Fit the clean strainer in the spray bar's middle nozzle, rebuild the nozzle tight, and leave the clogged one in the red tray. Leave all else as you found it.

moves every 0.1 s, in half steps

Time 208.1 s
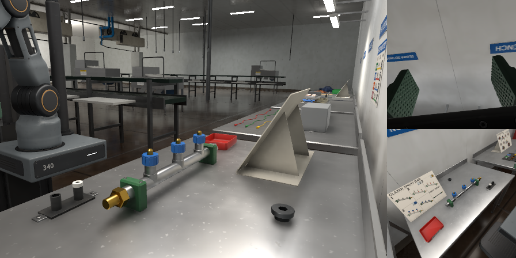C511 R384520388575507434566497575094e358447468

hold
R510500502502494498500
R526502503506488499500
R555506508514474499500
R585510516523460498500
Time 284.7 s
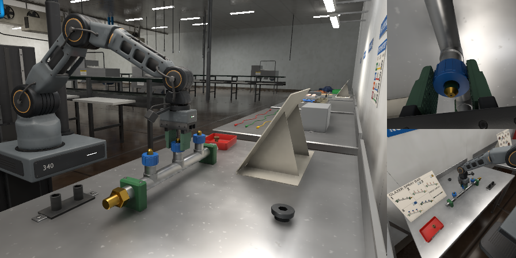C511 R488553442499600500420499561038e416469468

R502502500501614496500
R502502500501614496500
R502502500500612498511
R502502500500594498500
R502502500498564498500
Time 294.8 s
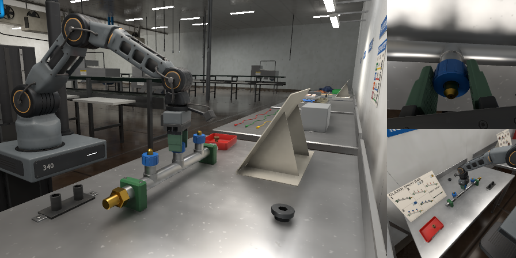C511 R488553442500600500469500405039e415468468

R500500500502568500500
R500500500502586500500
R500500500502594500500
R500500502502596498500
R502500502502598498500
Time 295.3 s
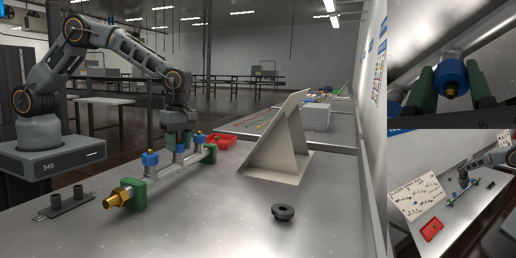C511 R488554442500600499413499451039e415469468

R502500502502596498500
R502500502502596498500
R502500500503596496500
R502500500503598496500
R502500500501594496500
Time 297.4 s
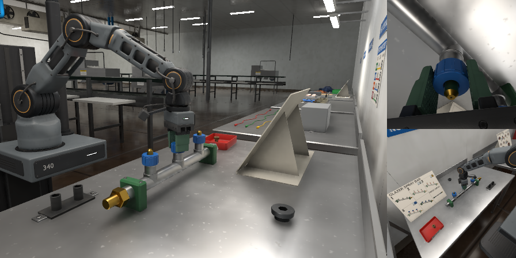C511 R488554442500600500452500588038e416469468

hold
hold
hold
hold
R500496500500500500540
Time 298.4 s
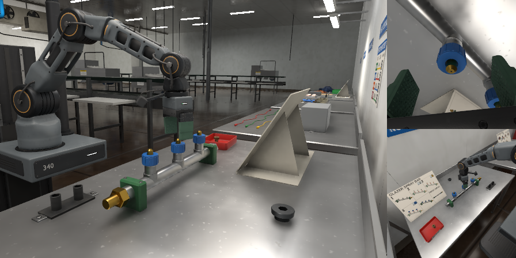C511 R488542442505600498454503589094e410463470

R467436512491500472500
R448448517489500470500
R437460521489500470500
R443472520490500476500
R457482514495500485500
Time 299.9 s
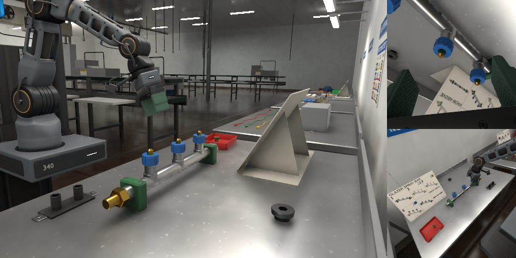C511 R472528448532594489458525587094e383448479

hold
hold
hold
hold
hold
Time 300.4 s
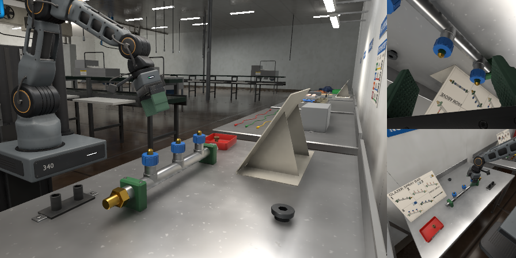C511 R472528448532594489458525587094e383448479

done
